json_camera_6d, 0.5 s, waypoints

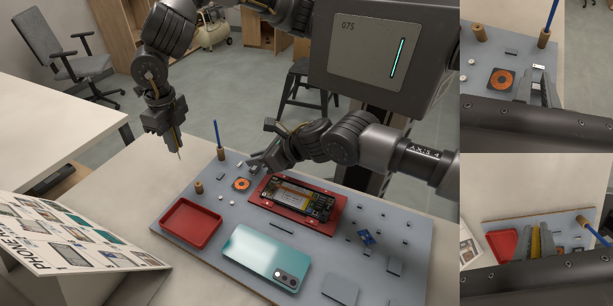R -139 -20 679, 11 75 65, 46 -62 64, 14. L 62 17 717, -61 21 76, 54 -59 60, 16. Camera 552, -10 -75 -65
{"right": {"position": [-0.139, -0.020, 0.679], "rotation": [-0.880, -0.232, 0.414, 0.462, -0.617, 0.637], "gripper": 0.014}, "left": {"position": [0.062, 0.017, 0.717], "rotation": [-0.575, -0.779, -0.252, 0.541, -0.593, 0.597], "gripper": 0.016}}

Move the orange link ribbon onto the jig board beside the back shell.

{"right": {"position": [-0.138, -0.020, 0.679], "rotation": [-0.880, -0.233, 0.413, 0.462, -0.617, 0.637], "gripper": 0.000}, "left": {"position": [0.192, 0.081, 0.622], "rotation": [-0.620, -0.758, -0.203, 0.535, -0.597, 0.598], "gripper": 0.016}}
